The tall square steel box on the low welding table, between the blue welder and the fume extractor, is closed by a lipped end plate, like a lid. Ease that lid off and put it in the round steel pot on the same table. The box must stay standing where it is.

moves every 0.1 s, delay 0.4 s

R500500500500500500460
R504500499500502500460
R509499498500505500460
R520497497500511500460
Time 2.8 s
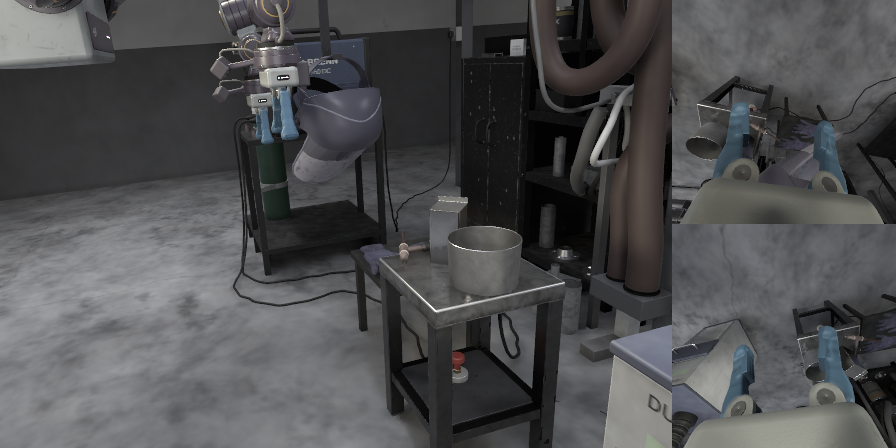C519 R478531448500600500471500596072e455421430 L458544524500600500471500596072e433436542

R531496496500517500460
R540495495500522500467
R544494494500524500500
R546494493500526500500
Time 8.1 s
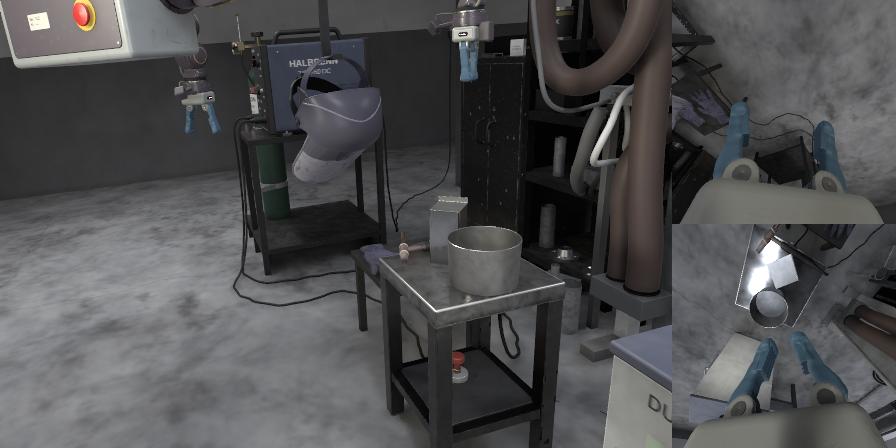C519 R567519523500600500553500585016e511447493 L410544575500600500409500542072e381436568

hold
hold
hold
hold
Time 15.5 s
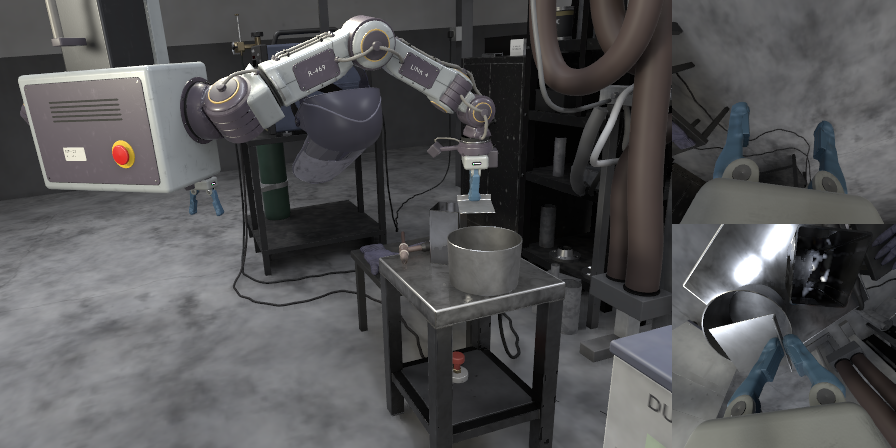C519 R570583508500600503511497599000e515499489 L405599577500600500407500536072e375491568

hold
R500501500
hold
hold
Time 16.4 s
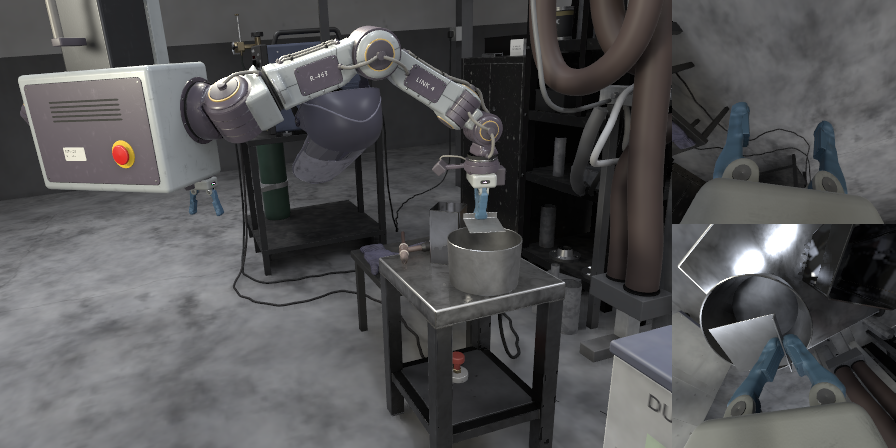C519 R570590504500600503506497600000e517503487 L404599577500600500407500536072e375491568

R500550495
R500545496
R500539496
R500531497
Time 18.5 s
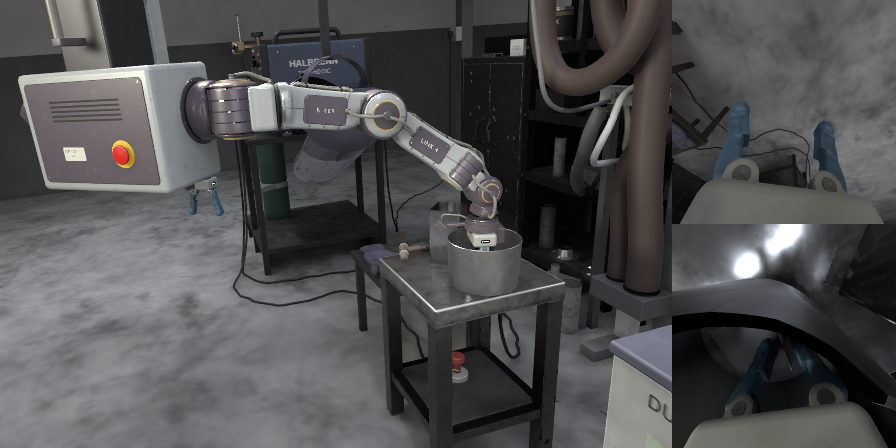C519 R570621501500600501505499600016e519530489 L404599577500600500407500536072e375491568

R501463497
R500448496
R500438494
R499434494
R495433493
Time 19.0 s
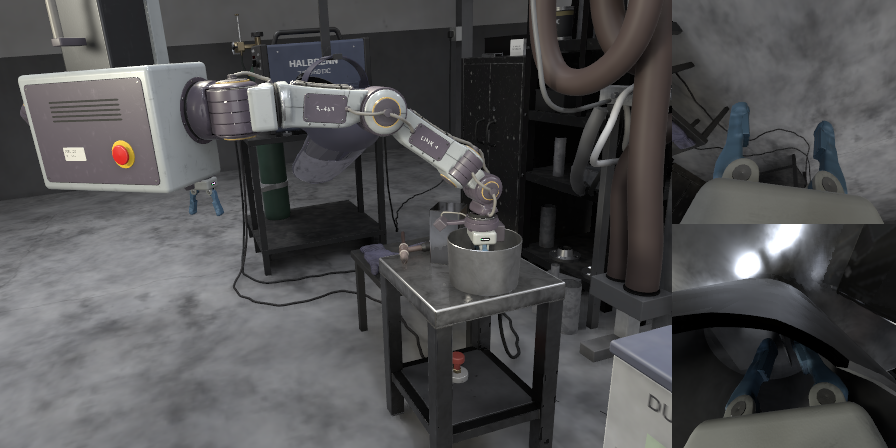C519 R570618501500600501505499600016e519527489 L404599577500600500407500536072e375491568

R490433494
R479436495
R469441495
R466453495
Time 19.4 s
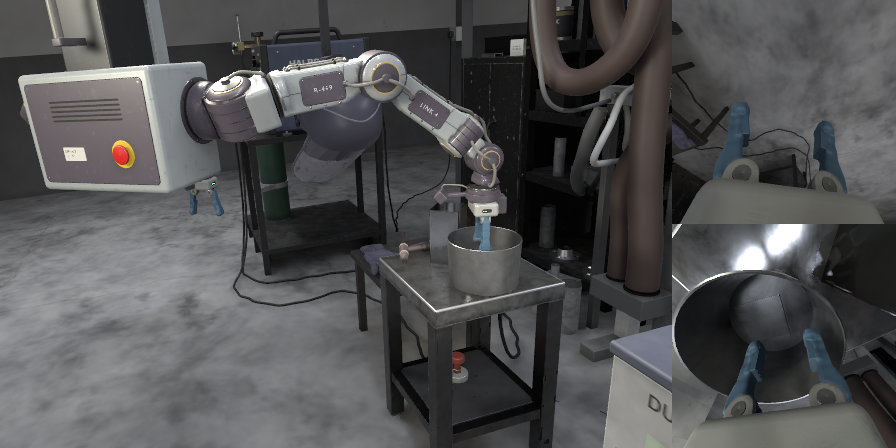C519 R571599500500600501504499600050e518506486 L405599577500600500407500536072e375491568

R470465495
R480479496
hold
hold
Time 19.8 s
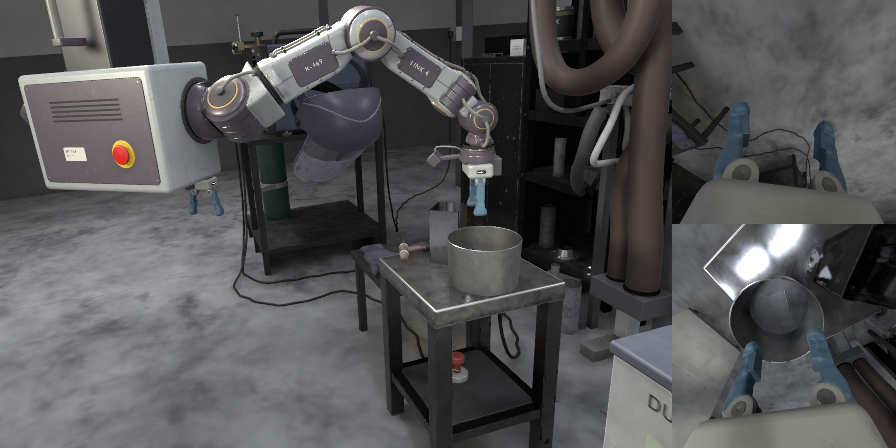C519 R566581499501600501505499600050e513492484 L405599577500600500407500536072e375491568

hold
hold
hold
hold
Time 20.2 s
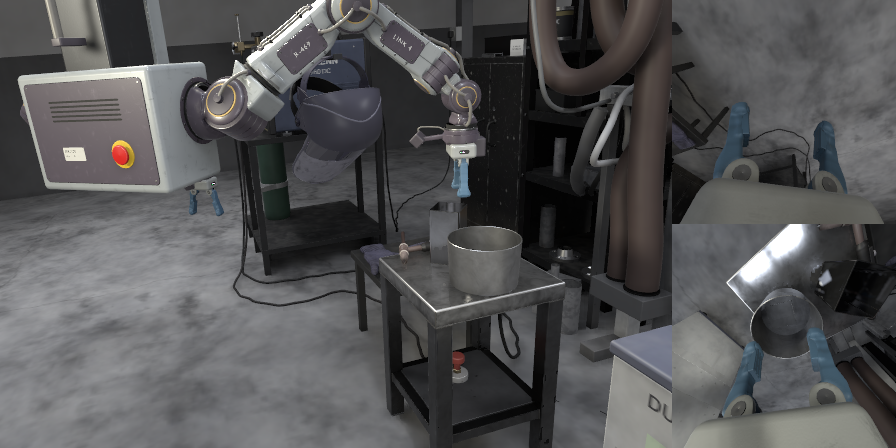C519 R558572497500600501505499600050e507482481 L404599577500600500407500536072e375491568

hold
hold
hold
hold
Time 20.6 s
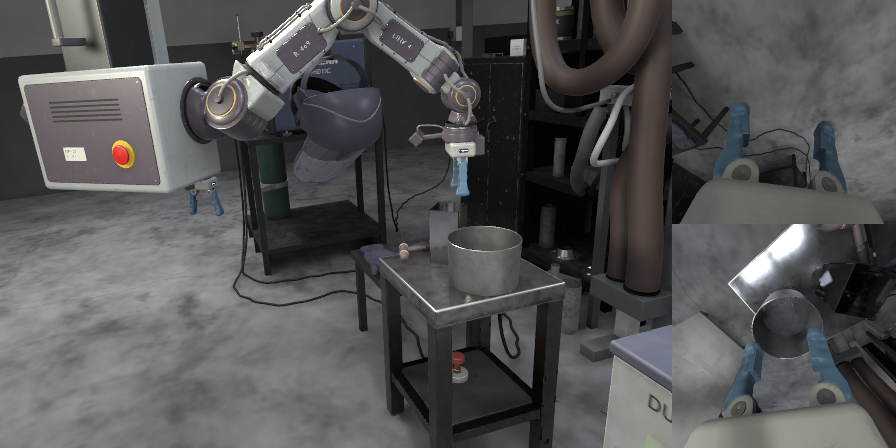C519 R558572497500600501505499600050e507482481 L404599577500600500407500536072e375491568

hold
hold
hold
hold
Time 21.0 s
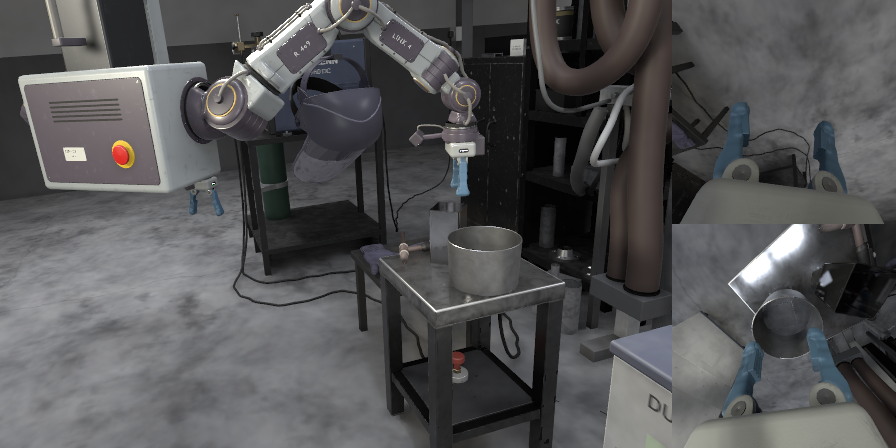C519 R558572497500600501505499600050e507482481 L404599577500600500407500536072e375491568

done
